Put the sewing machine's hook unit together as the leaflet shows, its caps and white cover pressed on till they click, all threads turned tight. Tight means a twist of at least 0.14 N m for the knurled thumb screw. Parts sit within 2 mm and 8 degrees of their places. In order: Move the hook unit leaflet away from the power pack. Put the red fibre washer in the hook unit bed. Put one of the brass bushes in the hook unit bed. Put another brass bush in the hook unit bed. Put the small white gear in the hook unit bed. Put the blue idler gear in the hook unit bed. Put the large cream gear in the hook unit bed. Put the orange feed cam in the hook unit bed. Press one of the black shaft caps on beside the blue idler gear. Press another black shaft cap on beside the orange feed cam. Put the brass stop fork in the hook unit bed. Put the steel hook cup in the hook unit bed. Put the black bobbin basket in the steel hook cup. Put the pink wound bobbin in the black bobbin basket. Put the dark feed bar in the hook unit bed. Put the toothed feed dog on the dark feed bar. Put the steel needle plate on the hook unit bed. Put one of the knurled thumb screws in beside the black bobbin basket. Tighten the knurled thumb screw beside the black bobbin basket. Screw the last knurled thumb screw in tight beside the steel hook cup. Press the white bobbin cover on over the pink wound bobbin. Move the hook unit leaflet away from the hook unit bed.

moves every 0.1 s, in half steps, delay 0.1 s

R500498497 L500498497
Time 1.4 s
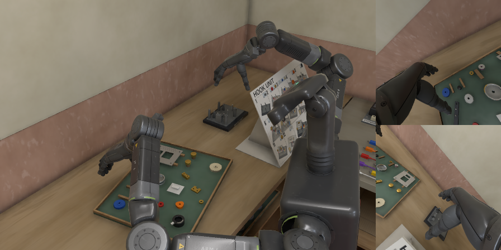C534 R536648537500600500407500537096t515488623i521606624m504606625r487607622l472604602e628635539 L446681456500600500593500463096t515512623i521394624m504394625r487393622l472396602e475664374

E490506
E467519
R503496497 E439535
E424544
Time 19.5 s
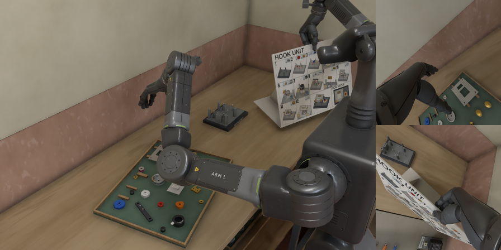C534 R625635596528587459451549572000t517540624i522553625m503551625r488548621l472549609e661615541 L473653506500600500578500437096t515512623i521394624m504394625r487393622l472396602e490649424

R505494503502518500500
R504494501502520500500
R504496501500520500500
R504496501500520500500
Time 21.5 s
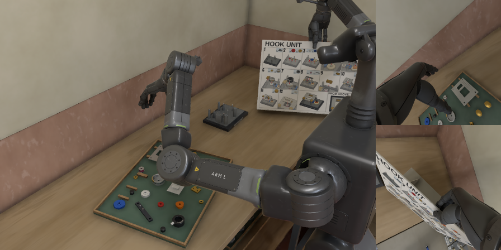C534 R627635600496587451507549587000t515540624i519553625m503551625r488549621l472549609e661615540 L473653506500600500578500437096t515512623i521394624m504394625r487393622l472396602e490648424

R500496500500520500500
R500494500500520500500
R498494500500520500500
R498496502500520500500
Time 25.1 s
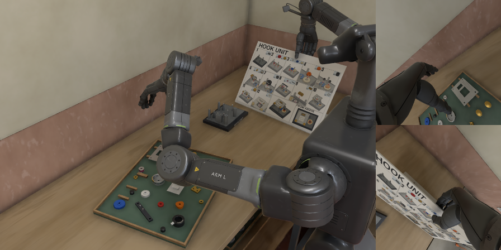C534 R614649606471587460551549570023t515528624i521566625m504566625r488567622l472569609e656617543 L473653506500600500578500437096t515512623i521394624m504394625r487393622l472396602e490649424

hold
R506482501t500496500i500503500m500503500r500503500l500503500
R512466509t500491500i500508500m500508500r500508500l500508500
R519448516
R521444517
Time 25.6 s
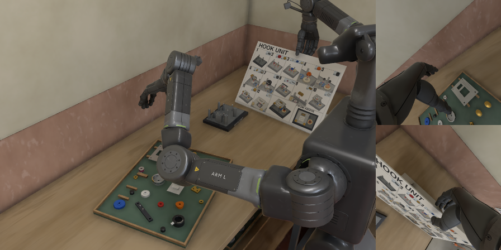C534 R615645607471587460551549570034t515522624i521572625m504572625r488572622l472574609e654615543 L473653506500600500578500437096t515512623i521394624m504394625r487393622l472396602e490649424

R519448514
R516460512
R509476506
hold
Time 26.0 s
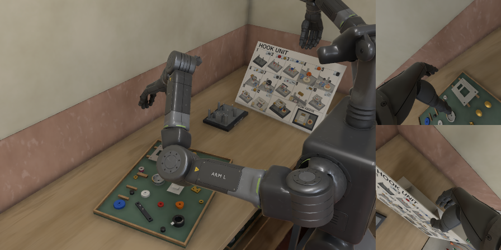C534 R619636611471587460551549570040t515519624i521574625m504574625r488575622l472577609e647609544 L473653506500600500578500437096t515512623i521394624m504394625r487393622l472396602e490649424

R501496496
hold
hold
hold
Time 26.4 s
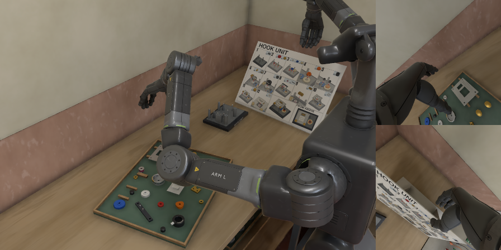C534 R619636611471587460551549570040t515519624i521574625m504574625r488575622l472577609e647609544 L473653506500600500578500437096t515512623i521394624m504394625r487393622l472396602e490649424

E502501
E519506
E548515
E578523
E594528
E588526
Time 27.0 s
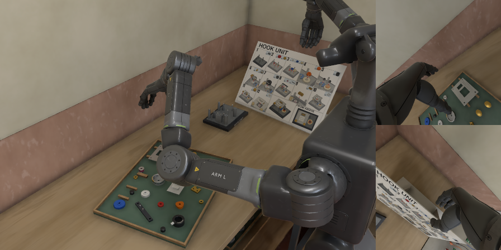C534 R619636611471587460551549570040t515519624i521574625m504574625r488575622l472577609e647609544 L473653506500600500578500437096t515512623i521394624m504394625r487393622l472396602e490649424

E561518
hold
hold
hold
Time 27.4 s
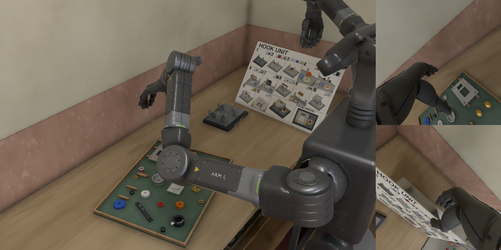C534 R619636611471587460551549570040t515519624i521574625m504574625r488575622l472577609e647609544 L473653506500600500578500437096t515512623i521394624m504394625r487393622l472396602e490649424

hold
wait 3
Rt500498501i500504501m500497498
Rt500489502i498514502m500483489r500489496l501495499
Rt500478501i496522501m501473472r501473480l504476492
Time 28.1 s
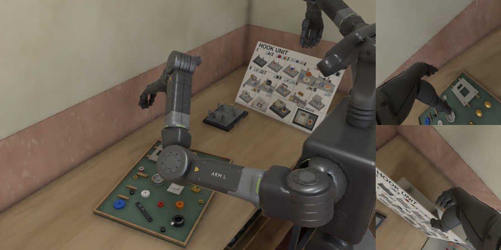C534 R619636611471587460551549570044t515515625i520580627m504568622r488572621l473575609e647609544 L473653506500600500578500437096t515512623i521394624m504394625r487393622l472396602e490649424

Rt500475498i495521498m502477461r502468460l506464474
Rt500481497i496516496m502487467r502481456l505470459
Rm501496482r501493471l501488463
Rm500498493l500500480
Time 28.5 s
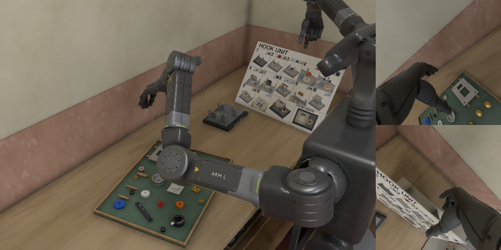C534 R619636611471587460551549570069t515489623i515604624m506543580r490541573l478537568e647609544 L473653506500600500578500437096t515512623i521394624m504394625r487393622l472396602e490649424

Rm500500495r500500497
Rr500500495l501500496
Rr500500498l501500498
Rm500500499r500500498
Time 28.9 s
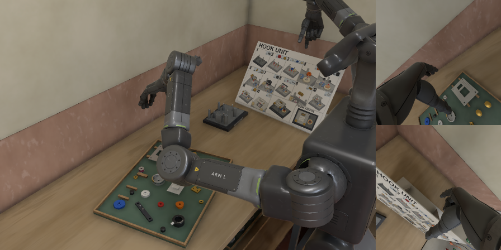C534 R619636611471587460551549570071t515488623i515605623m506543575r490540567l479539560e647609544 L473653506500600500578500437096t515512623i521394624m504394625r487393622l472396602e490649424

Rr500500499
Rl500500499
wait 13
R489494488506498499500t500506502i500495502 L495492478e488492483
R476490478511496496500t500512501i500486502 L488484454e475486461
R460486467518492491500t500514500i500483497 L478474423e466490441
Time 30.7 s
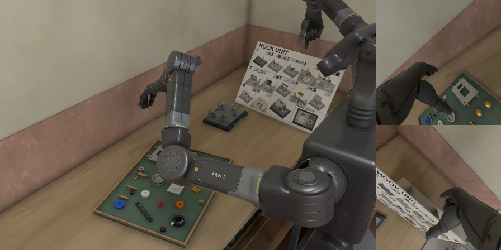C534 R618636611472588462551548572066t515491624i515602625m506543574r490540566l479539559e650610543 L473653504500600500578500437096t515512623i521394624m504394625r487393622l472396602e488647420

R449484458522490489500t500510498 L473468400e466498431
R440482453526488487500t500508494i500491488 L470466388e465490417
R438482452526488487500t501510487i501489485 L469464387e461470399
R438482452527486486500t501511485i501490489 L468462384e462450382
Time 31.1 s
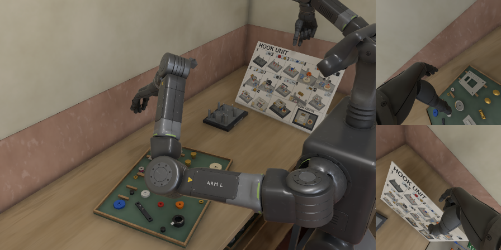C534 R608633603481595474549532581040t515507621i515582616m506543574r490540566l479539559e654611542 L467647485500600500578500437096t515512623i521394624m504394625r487393622l472396602e481645404

R438484452524486486500t501510489i502490495 L468462384e472452382
R438486449524488486500t501512494i501491499 L468462384e484454384
R435492444523488485500i501494500 L470462385e494466394
R431504436523486485500t500503499i500497500 L468462384e501480400
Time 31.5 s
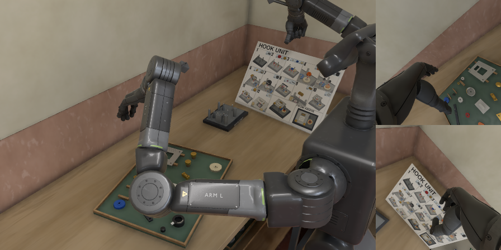C534 R596631595492599490544512589019t517522607i517569608m506543574r490540566l479539559e653609542 L461640463500600500578500437096t515512623i521394624m504394625r487393622l472396602e477637380

R429514429519482487500 L470462385e507490413
R431530420511480493500t500499500 L470466388e511492414
R433542414504478498500t500502500 L473468398
R436552411500476500500t500502499i500496498m500500499r500501499e482498503 L479472418
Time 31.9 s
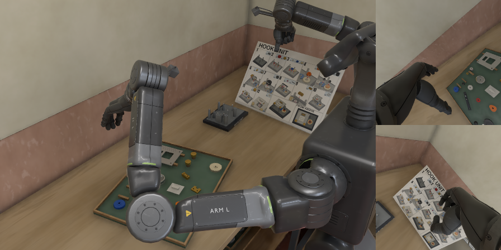C534 R582635581500600501533499594017t517523606i517568608m506543574r490540566l479539559e649608543 L455633441500600500578500437096t515512623i521394624m504394625r487393622l472396602e479635363

R437554413499476502500t500501500i500500499m500501500e476494504 L486480442
R440556412497478500500t501501500i500501500e471494504 L493490471
R440556412497478500500m500500501e461496507 L498494490
R439558414500478500500t500501500e454494506
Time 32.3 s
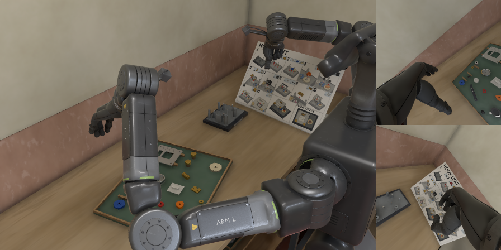C534 R570646564500600501518499598015t517526606i517567607m506544574r490541566l479539559e643607544 L452630431500600500578500437096t515512623i521394624m504394625r487393622l472396602e480634358

R439558414499478502500
R440558415499478502500 L501500498
R442556414499478502500
R443554415500478500500
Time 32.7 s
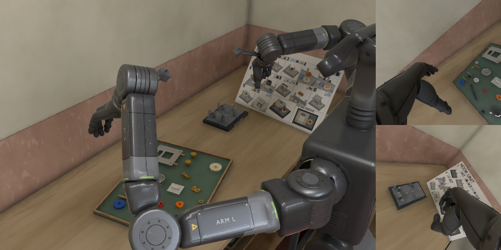C534 R558658547500600501503499600014t517526606i517568608m506544575r490541566l479539559e631606545 L452630431500600500578500437096t515512623i521394624m504394625r487393622l472396602e480634358

R446552420498480499500e423496496
R457540439497486500500e438494493
R472526459499490502500
R488514477
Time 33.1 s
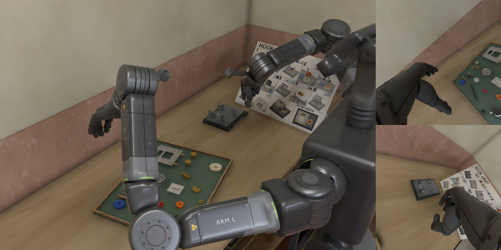C534 R548667533500600500492500600014t517526606i517568608m506544575r490541566l479539559e618606544 L452630431500600500578500437096t515512623i521394624m504394625r487393622l472396602e480634358

hold
hold
hold
hold
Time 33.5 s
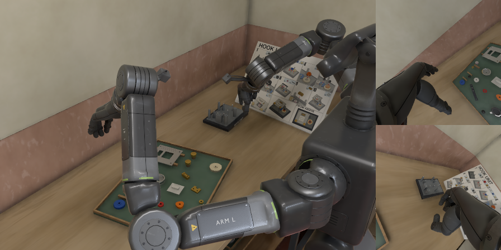C534 R547669531500600500490500599014t517526606i517568608m506544575r490541566l479539559e617606544 L452630431500600500578500437096t515512623i521394624m504394625r487393622l472396602e480634358

hold
hold
R505498504 L506496499
L506494499
hold
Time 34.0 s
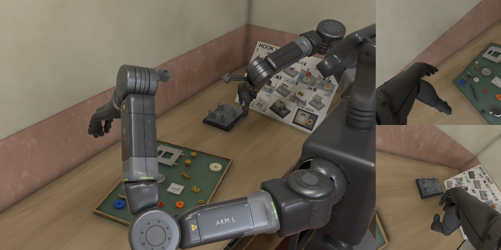C534 R547669532500600500490500600014t517526606i517568608m506544575r490541566l479539559e618606544 L452630431500600500578500437096t515512623i521394624m504394625r487393622l472396602e480634358

hold
hold
B500501500
B500507500
B501520500
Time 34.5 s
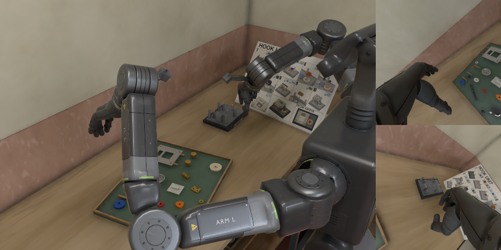C534 R547669532500600500490500600014t517526606i517568608m506544575r490541566l479539559e617606543 L452630431500600500578500437096t515512623i521394624m504394625r487393622l472396602e479634358

R499498494 B502534500
B502545500
B502552500
B502555499
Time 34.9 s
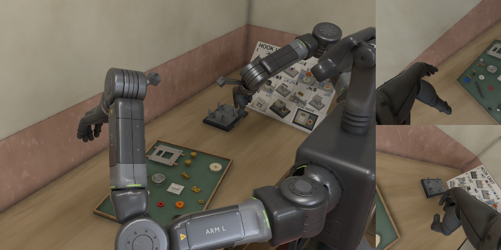C534 R537669521500600500490500599014t517526606i517568608m506544575r490541566l479539559e605606530 L442630420500600500578500437096t515512623i521394624m504394625r487393622l472396602e468634344

B502553499
B502545500
B502534500
B501522500
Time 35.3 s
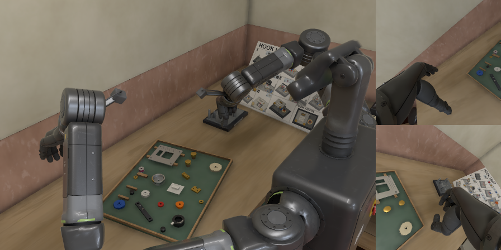C534 R524669505500600501490499600014t517526606i517568608m506544575r490541566l479539559e595606518 L429630405500600501578500437096t515512623i521394624m504394625r487393622l472396602e457634333

hold
hold
hold
hold
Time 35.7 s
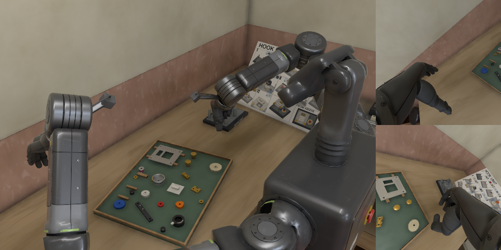C534 R521669502500600500490500600014t517526606i517568608m506544575r490541566l479539559e592606514 L427630402500600500578500437096t515512623i521394624m504394625r487393622l472396602e453634329

hold
hold
hold
hold
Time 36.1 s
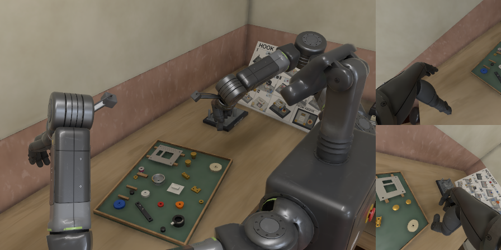C534 R520669502500600500490500600014t517526606i517568608m506544575r490541566l479539559e591606514 L426630401500600500578500437096t515512623i521394624m504394625r487393622l472396602e453634329

hold
R492504488500494500500
R477512471500488500500
R458522450500480500500
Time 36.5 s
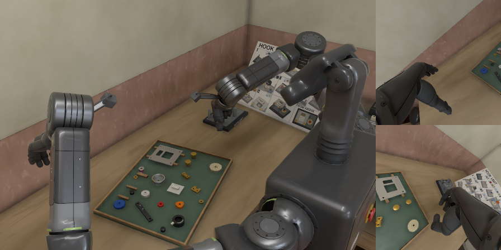C534 R520669502500600500489500599014t517526606i517568608m506544575r490541566l479539559e591606514 L426630402500600500578500437096t515512623i521394624m504394625r487393622l472396602e453634329

R447530436500474500500
R437536425500468500500e423506481
R434538423499466502500e419510476
R434538423499466502500e422510472
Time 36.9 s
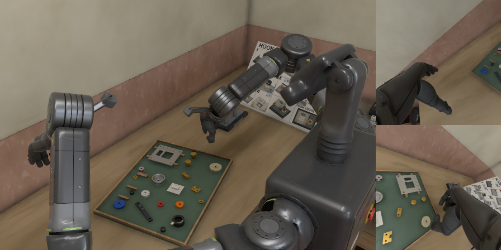C534 R508676488501600501470500595014t517526606i517568608m506544575r490541566l479539559e574608510 L426630401500600500578500437096t515512623i521394624m504394625r487393622l472396602e453634329

R434536423499466502500
R434538420500466500500
R432538422499466502500
R432538422499466502500e428524459
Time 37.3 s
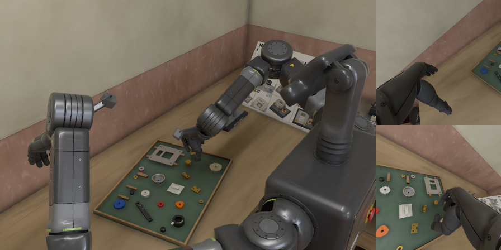C534 R495684473501600500449500586014t517526606i517568608m506544575r490541566l479539559e559612504 L426630401500600500578500437096t515512623i521394624m504394625r487393622l472396602e453634329

R434538423499466502500e435524460
R434536423499466502500e436526455
R438538427500468503500e442528458
R447536439500472503500
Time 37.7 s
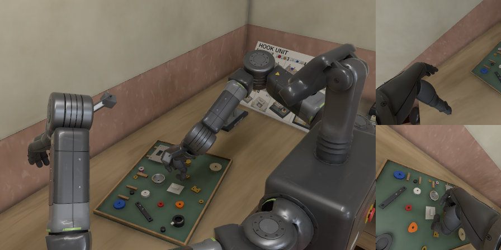C534 R481691458501600500431501572014t517526606i517568608m506544575r490541566l479539559e546617495 L426630401500600500578500437096t515512623i521394624m504394625r487393622l472396602e453634329

R463536454499478502500
R477532474499488502500
R492532488
R500520497
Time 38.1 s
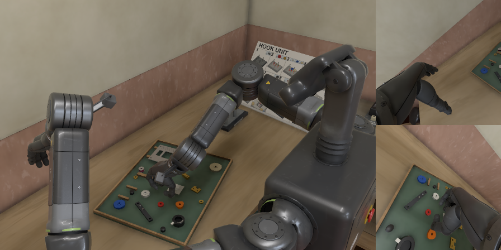C534 R474699449500600500422500563014t517526606i517568608m506544575r490541566l479539559e541622491 L426630401500600500578500437096t515512623i521394624m504394625r487393622l472396602e453634329

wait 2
R502498501
hold
R502500501
R503506500
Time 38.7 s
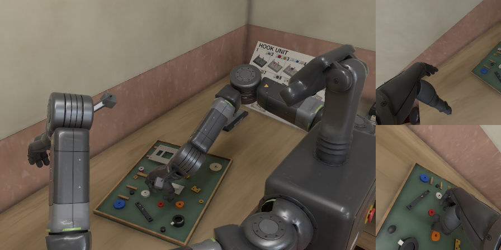C534 R473701449500600500422500563014t517526606i517568608m506544575r490541566l479539559e541623491 L426630401500600500578500437096t515512623i521394624m504394625r487393622l472396602e453634329

R503510500
R503510500
R502510501
R503510503
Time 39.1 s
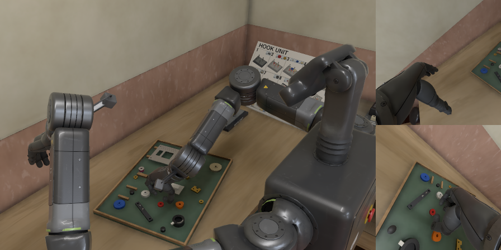C534 R473703449500600500423500563014t517526606i517568608m506544575r490541566l479539559e540625490 L426630401500600500578500437096t515512623i521394624m504394625r487393622l472396602e453634329

R504510501
R503510500
R503510500
R502510501
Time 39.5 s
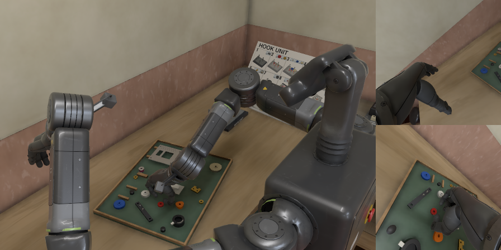C534 R473705449500600500423500563014t517526606i517568608m506544575r490541566l479539559e540626490 L426630401500600500578500437096t515512623i521394624m504394625r487393622l472396602e453634329

R502510501
R503512500
R503510500
R503508500e495498493
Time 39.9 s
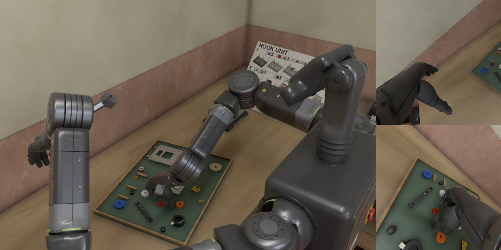C534 R473708449500600500422500563014t517526606i517568608m506544575r490541566l479539559e540628490 L426630401500600500578500437096t515512623i521394624m504394625r487393622l472396602e453634329

R502506501e495498493
R502504501
R503506500 L503498500
R503504500
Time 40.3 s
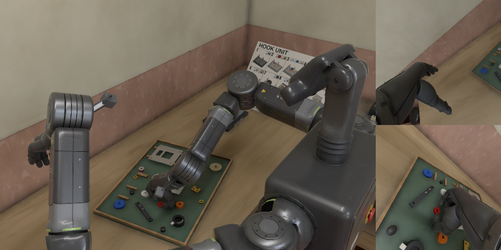C534 R473709449500600500423500563014t517526606i517568608m506544575r490541566l479539559e539628490 L426630401500600500578500437096t515512623i521394624m504394625r487393622l472396602e453634329

R503506500
R502506501
R503506500
R503508500
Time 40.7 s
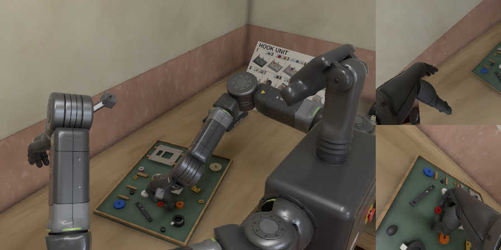C534 R473711449500600500423500563014t517526606i517567607m506543575r490541566l479539559e539629490 L426630401500600500578500437096t515512623i521394624m504394625r487393622l472396602e453634329

R503498500
hold
Rt500500501
hold
